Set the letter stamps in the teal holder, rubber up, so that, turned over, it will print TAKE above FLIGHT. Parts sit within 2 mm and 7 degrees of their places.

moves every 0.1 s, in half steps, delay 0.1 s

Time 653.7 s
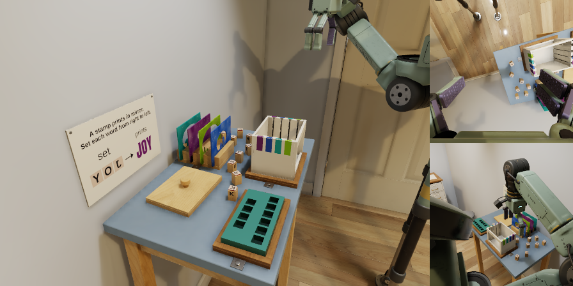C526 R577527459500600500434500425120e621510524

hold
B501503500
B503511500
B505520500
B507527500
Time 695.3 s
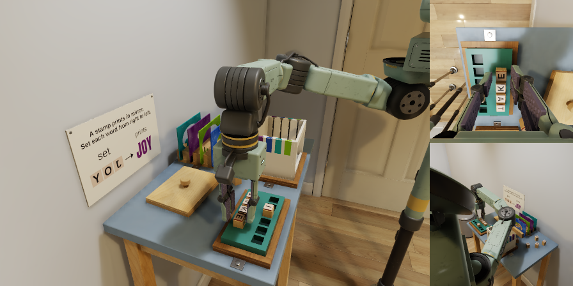C526 R508588356500600500409500541033e549540436

R498412554500486500500
R497426582502478499500
R494446603502470499500
R495462614500466500500
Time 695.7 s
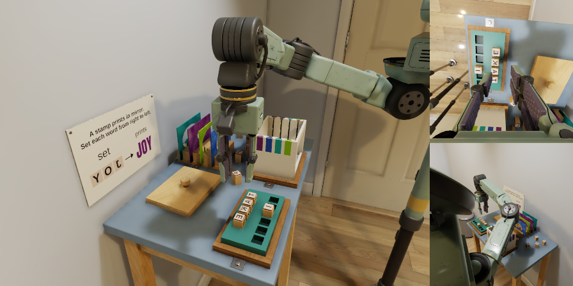C526 R508571367500600500405500532033e551531444

R493480620500464500500
R493490623501464497500e513514599
R493498620501464497500e517518594
R493502623502462499500
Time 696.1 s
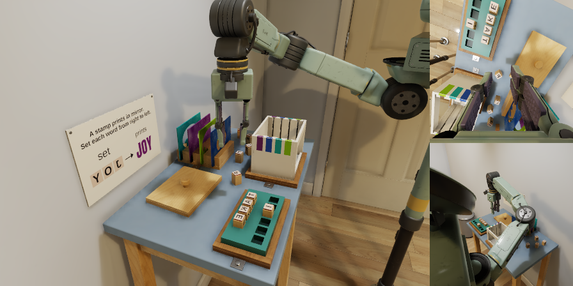C526 R507565393500600499400500506033e553531466

R494502624502462499500
R495500621502464499500e539502584
R494502624500464500500e547492581
R493500623500464500500e544502574
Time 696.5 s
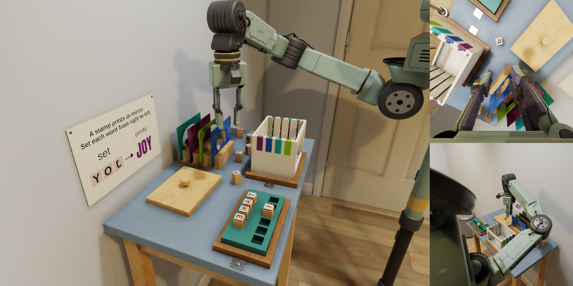C526 R505565424500600500403500474033e563532491

R495500621502464499500e541508564
R493502620502464499500e548492557
R493502620500466500500e550490553
R495500614500470500500
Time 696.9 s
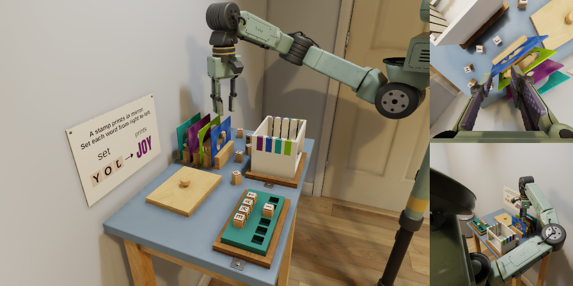C526 R504565450500600499414500449033e573532504

R495506600502478499500
R496516573502486499500
R498536540503492501500e516514521
R499558517501494502500e519504518
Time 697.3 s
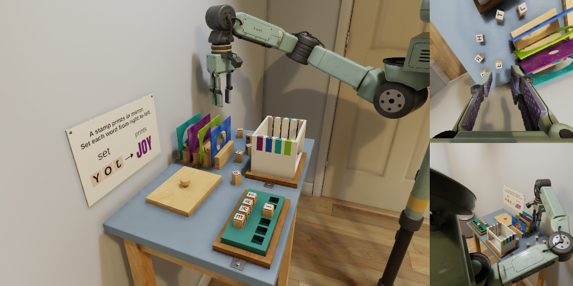C526 R503567469501600499422500437033e578534510

R499574503e513512516
R500582500
R500566500
R500544500
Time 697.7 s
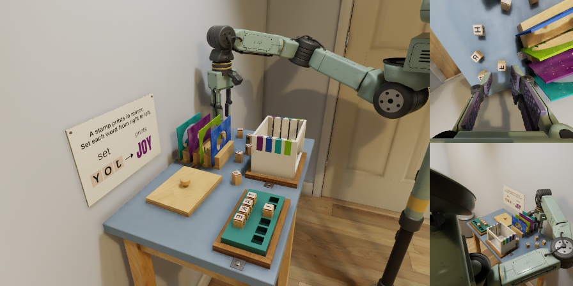C526 R503582471500600500424500435033e581538514

R502524499
hold
hold
hold
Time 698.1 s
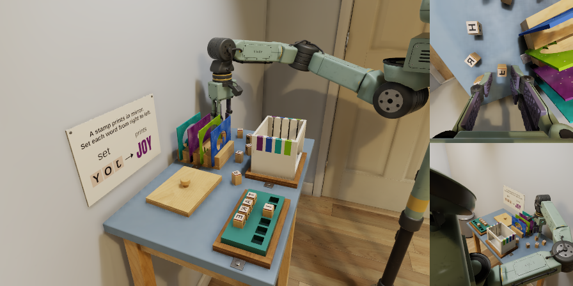C526 R503588471500600500424500435033e581541515

hold
R497512499
R497524499
R497534499
R498534501
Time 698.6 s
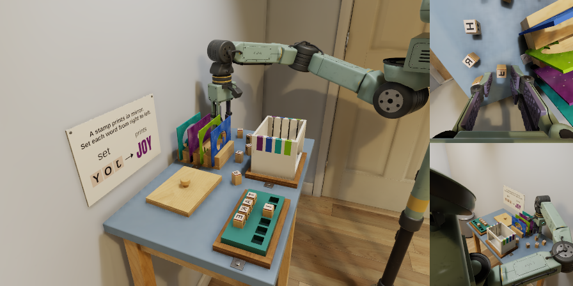C526 R503591471500600500424500435033e581543515

R500528500
R500518500500500500482
R500508500
hold
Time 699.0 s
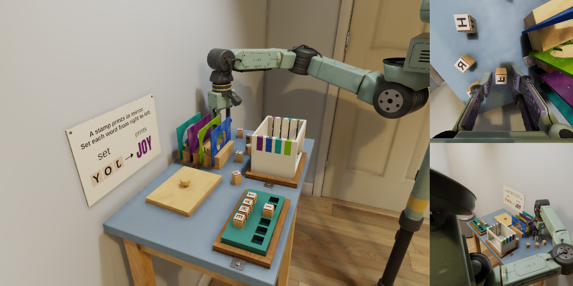C526 R503597471500600500424500435033e580545516

hold
hold
hold
R500496500500500500495
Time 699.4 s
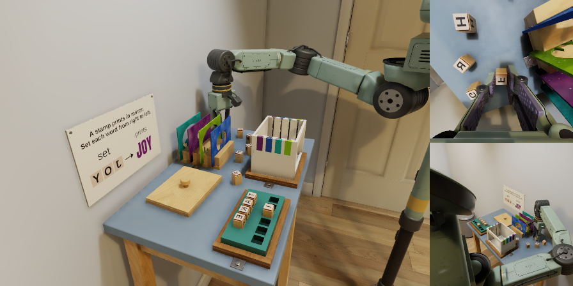C526 R503597471500600500424500435019e580546516

R500480500
R500458500
R500430500
R499406498
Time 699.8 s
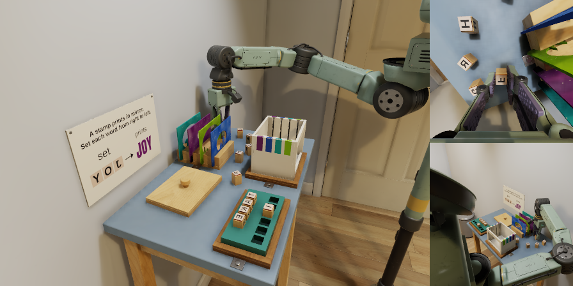C526 R503591471500600500424500435019e581541515

R502392492500504500500
R506388479502510499500
R513404458502516499500
R519428435500522500500
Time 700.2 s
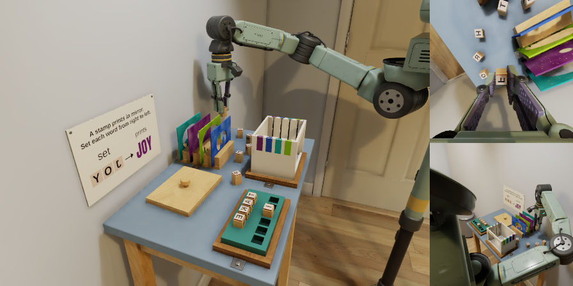C526 R503570469500600500422500438019e580532510

R525454411500528500500
R530480393499534498500
R531494385499538498500
R534498381500538500500
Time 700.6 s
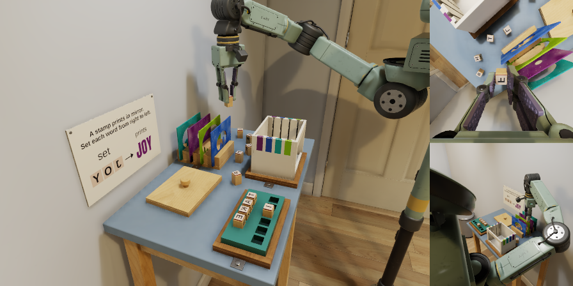C526 R508559450500600500411500455019e577524503

R534498381500538500500e466492453
R534498381497538499500e461498449
R533500384497538499500e462498443
R533500384500540500500e459504436
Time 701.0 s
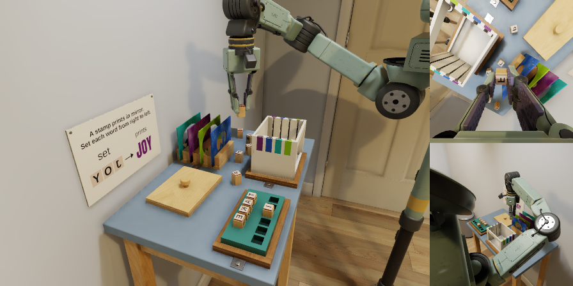C526 R517558421500600500401500486019e568520489

R533504384500538500500e463500431
R532512382498538501500e458512427
R531526385498540501500e460516426
R530542391499540498500
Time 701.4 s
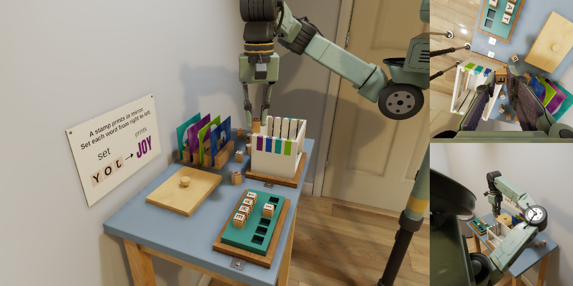C526 R523559399500600501401500511019e562521477

R526564406499534498500e472522440
R522582425498528501500e467546455
R514590452498520501500e472554476
R507588474498512501500
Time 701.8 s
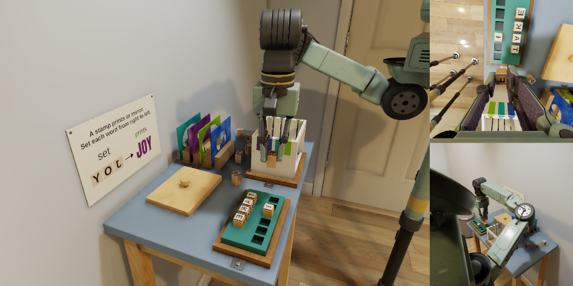C526 R529575376500600501408500538019e553530461

R502568492
R502546499
R500520500
R498506501
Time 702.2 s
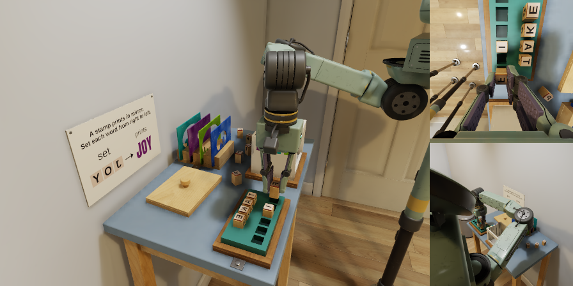C526 R530588374500600500409500541019e551534461

hold
hold
R498504501
R499506503
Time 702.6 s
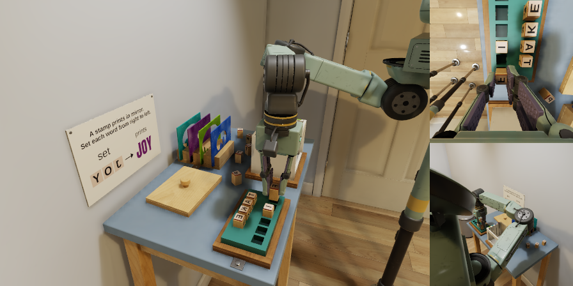C526 R530589374500600500409500541019e551534462

R501510502
R500514500
R500518500499500498500
R500518500
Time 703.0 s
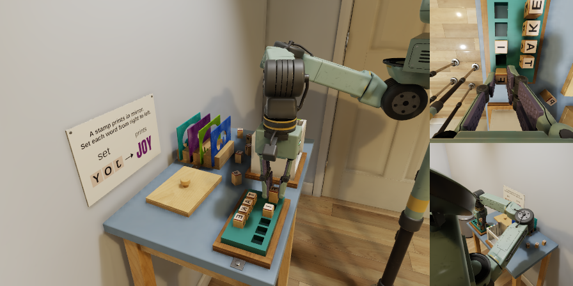C526 R530591374500600500409500541019e551535462

R500510500
hold
hold
hold
R500500500500500500515
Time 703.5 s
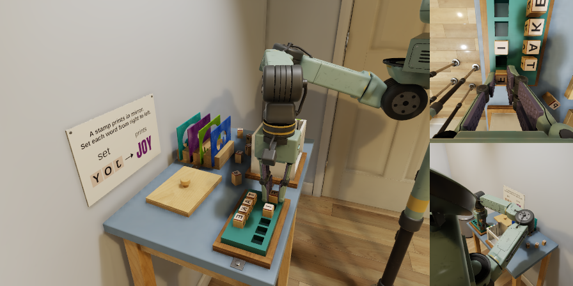C526 R530593374501600500409501541019e551537462

hold
hold
hold
hold
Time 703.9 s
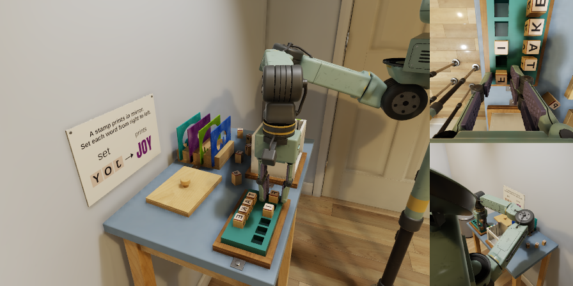C526 R530593374501600500409501541034e551537462

hold
R500490500
R500472500
R499446506500494500500
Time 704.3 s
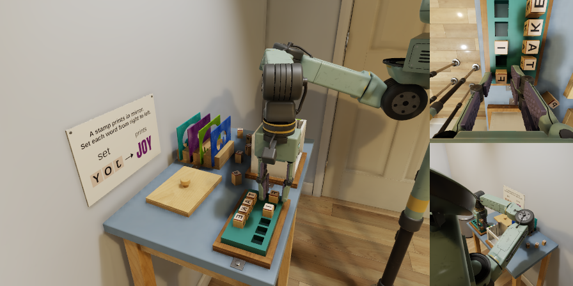C526 R530592374501600500409501541034e551536462

R496424515500486500500
R490412536500470500500
R483414562500448500500
R476428583500432500500
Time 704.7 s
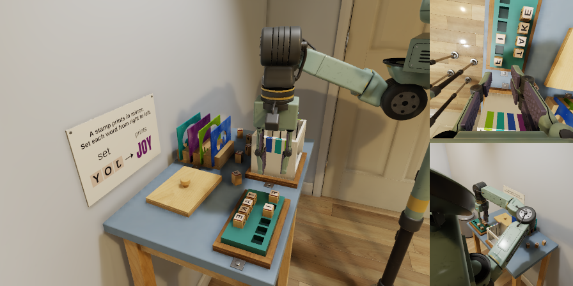C526 R528575380500600499403501525034e553530464

R472448598501426502500
R471466608501424502500
R470478614502424499500e525512573
R469494615502424499500e533506574
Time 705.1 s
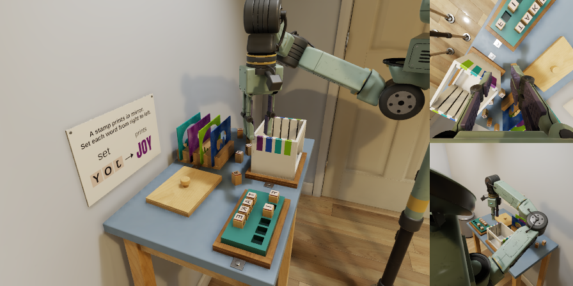C526 R522564402500600499405500470034e557531478

R470512614500422500500e537506574
R475536599500428500500e534514566
R478560579503434501500e532514555
R483578557503446501500e524520544
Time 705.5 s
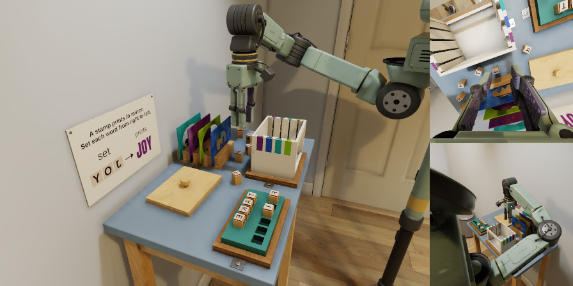C526 R516571427500600500440500420034e567534498

R491582530500464500500e510532529
R497574514500480500500
R501556504
R500530500
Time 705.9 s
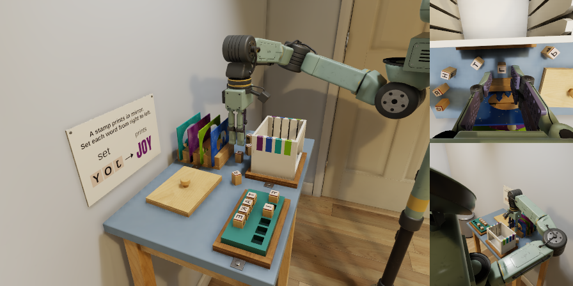C526 R514587432501600500455500410034e568541502

R500512500
hold
hold
R499512498
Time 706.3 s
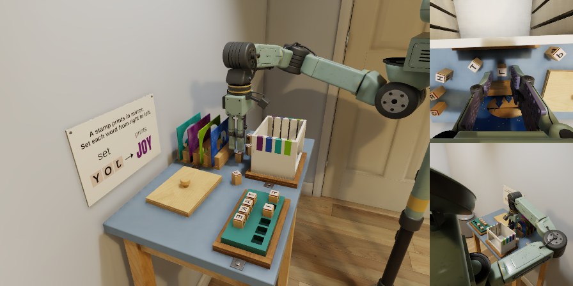C526 R514588432500600500455500411034e568542503

R499524498500498500500
R499532498
R500532500
R500526500
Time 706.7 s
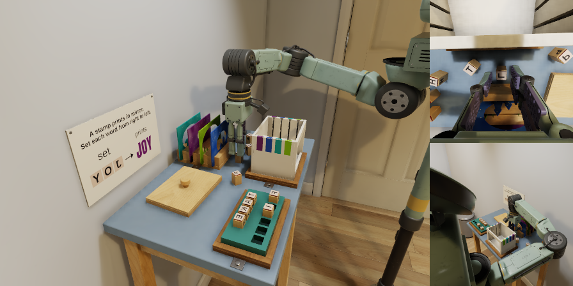C526 R514594431500600500456500410034e568545503

R500516500500500500481
R500508500
hold
hold
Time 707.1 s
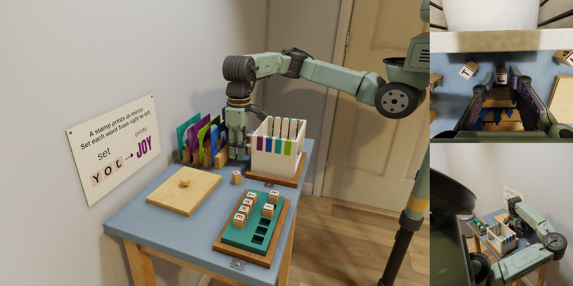C526 R514597431501600500456500410024e568546503

hold
hold
R500496500500500500495
R500480500
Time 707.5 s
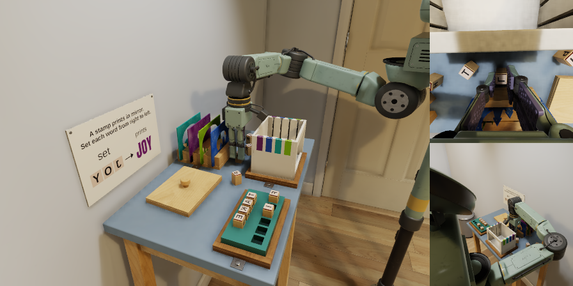C526 R514597431501600500456500410019e568546503

R499460498500502500500
R499436496500510500500
R502412492500520500500
R504398481500538500500
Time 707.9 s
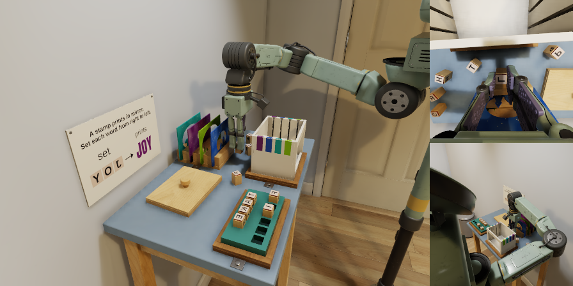C526 R514586431500600500451500413019e568541502

R507394467500552500500
R510402447502558499500
R514422431502560499500
R516452412502560499500
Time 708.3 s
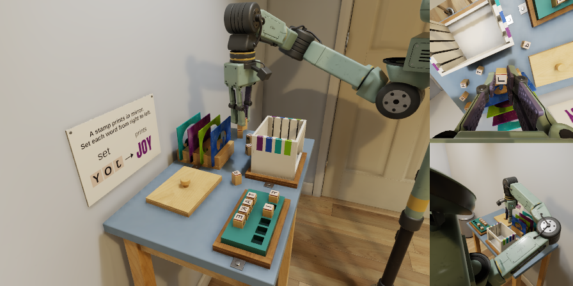C526 R516564422501600500422501437019e567527494

R520480400501560497500
R521508392501562497500e464502428
R522526389501564497500e461514427
R520540390501566497500e461524427
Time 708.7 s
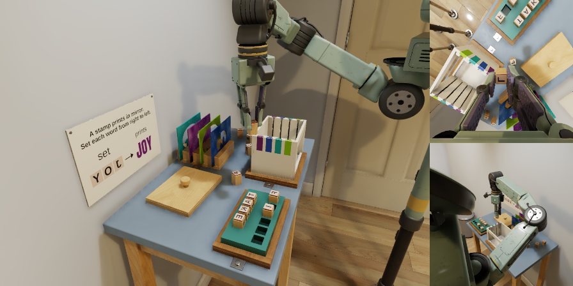C526 R520561400503600501402503479019e562521478

R521546392499566498500e466524427
R520556400497562499500e475520437
R518566408497556499500
R513572433499540498500
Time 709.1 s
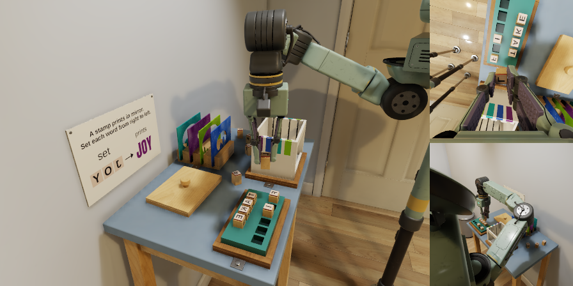C526 R525572377504600499404504526019e555525462

R509576456499524498500
R504564481498512501500
R501542494
R498520501
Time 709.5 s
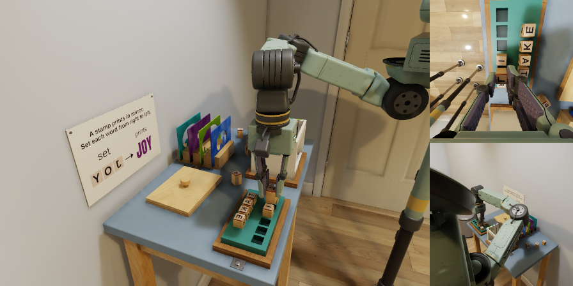C526 R527587368504600499409504542019e552530455

R498506501
hold
hold
R500502500
R500504500
